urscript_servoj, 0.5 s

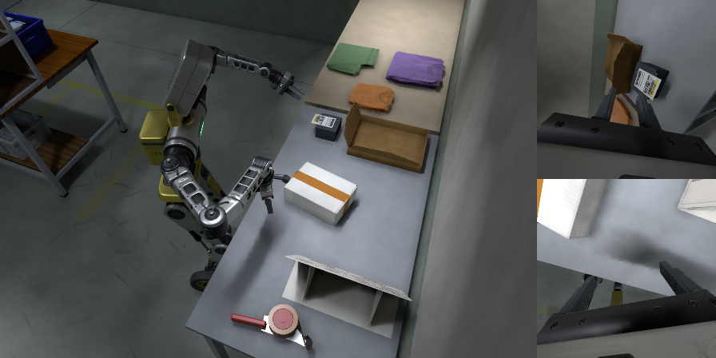R joints 98 56 -98 122 90 -85 56, 380 -202 189, 7 1 -100, 17 -98 0, 110. L joints 75 90 -85 105 101 -21 -105, 515 409 235, 82 -29 -49, -46 17 -87, 36. Torso joints 435. Base. Camera 472 -1089 1411, -6 63 -77, 100 5 -4
servoj([1.7070, 0.9776, -1.7043, 2.1285, 1.5665, -1.4753, 0.9746]) # right
rq_move(0) # right
servoj([1.3038, 1.5783, -1.4766, 1.8257, 1.7542, -0.3615, -1.8276]) # left
rq_move(172) # left
set_torso([0.435])
set_base([0.000, 0.000, 0.0000])

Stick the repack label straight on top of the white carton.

servoj([1.7054, 0.9821, -1.7044, 2.1302, 1.5657, -1.4738, 0.9719]) # right
servoj([1.3037, 1.5734, -1.4757, 1.8250, 1.7424, -0.3631, -1.8152]) # left
set_base([0.004, 0.000, -0.0043])
